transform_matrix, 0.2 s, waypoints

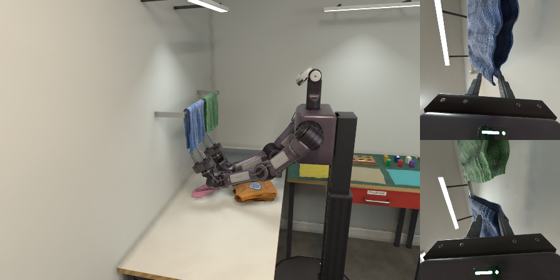R 674 -106 1147, 50 0 87, 87 -1 -50, 37. L 676 116 1136, 49 0 87, 87 0 -49, 37. Base. Camera 160 1634 1713, 26 -92 -31, -97 -26 -4
right matrix: -0.008 0.869 0.495 0.674 -1.000 -0.008 -0.003 -0.106 0.001 -0.495 0.869 1.147; gripper: 0.037
left matrix: -0.004 0.870 0.493 0.676 -1.000 -0.004 -0.001 0.116 0.001 -0.493 0.870 1.136; gripper: 0.037
base: 0.000 0.000 0.000

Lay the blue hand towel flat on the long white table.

right matrix: -0.009 0.868 0.497 0.674 -1.000 -0.008 -0.004 -0.105 0.001 -0.497 0.868 1.156; gripper: 0.036
left matrix: -0.002 0.870 0.493 0.676 -1.000 -0.002 -0.002 0.116 -0.001 -0.493 0.870 1.144
